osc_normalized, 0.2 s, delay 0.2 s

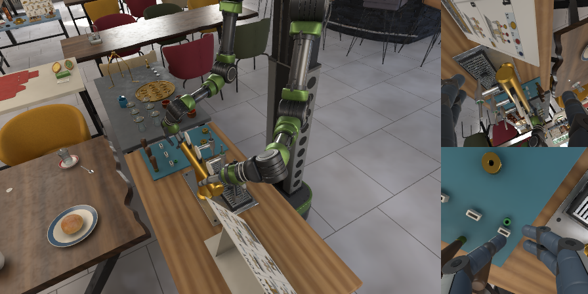R 534 -153 115, -2 1 -100, -51 86 2, 21, tips 0 -20 146, 12 18 147, -12 19 147. L 584 360 293, 7 -54 -84, 83 -44 35, 126, tips 0 75 146, 12 -74 147, -12 -74 147. Base. Camera 893 893 1003, -39 -65 -66, -82 57 -8

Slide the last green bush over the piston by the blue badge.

[0.017, -0.007, -0.077, 0.001, -0.001, -0.013, 0.67, 0.000, 0.000, 0.000, 0.000, 0.000, 0.000, 0.000, 0.000, 0.000, 0.000, 0.000, 0.000, 0.000, 0.000, 0.000, -1.00, 0.000, 0.000, 0.000, 0.000, 0.000, 0.000, 0.000, 0.000, 0.000, 0.000, 0.000, 0.000]
